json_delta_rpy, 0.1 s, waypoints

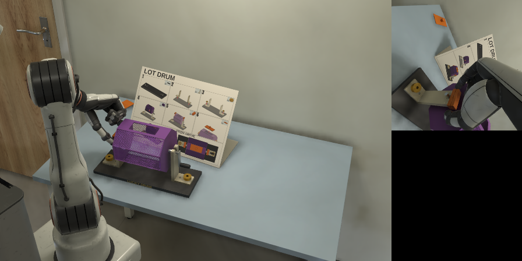R 466 233 159, 13 -52 -85, 96 26 -1, 39, tips 22 24 176, 22 108 178, 9 62 105, -14 58 92, -30 56 84. Base. Camera -487 -734 1116, 68 45 -58, 56 -83 1

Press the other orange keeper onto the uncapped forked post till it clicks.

{"arm": {"position": {"x": 0.3, "y": 0.9, "z": -0.6}, "rotation": {"roll": 0.0, "pitch": 0.0, "yaw": -0.6}, "grip": 0.30, "thumb": {"thumb_x": 0.1, "thumb_y": 0.0, "thumb_z": 0.3}, "index": {"index_x": 0.6, "index_y": 0.4, "index_z": 0.0}, "middle": {"middle_x": 0.0, "middle_y": 0.2, "middle_z": 0.4}, "ring": {"ring_x": 0.0, "ring_y": -0.4, "ring_z": 1.1}, "little": {"little_x": 0.2, "little_y": -0.2, "little_z": 1.3}}, "base": {"forward": -0.6, "left": 0.2, "turn_left": 0.0}}
